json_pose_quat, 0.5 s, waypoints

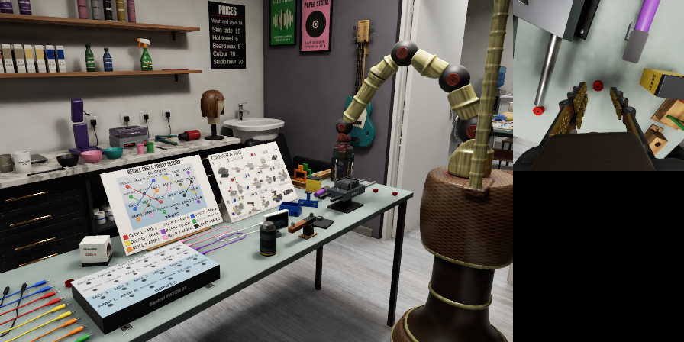R 577 77 64, 0 -1 -100, 93 36 -1, 46. Base. Camera -264 1743 629, 62 -74 -27, -77 -64 -1
{"arm": {"position": [0.577, 0.077, 0.064], "rotation": [0.003, 0.567, 0.824, -0.007], "gripper": 0.046}, "base": [0.000, 0.000, 0.000]}

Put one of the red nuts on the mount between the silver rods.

{"arm": {"position": [0.576, 0.078, 0.029], "rotation": [-0.005, 0.542, 0.840, 0.004]}}
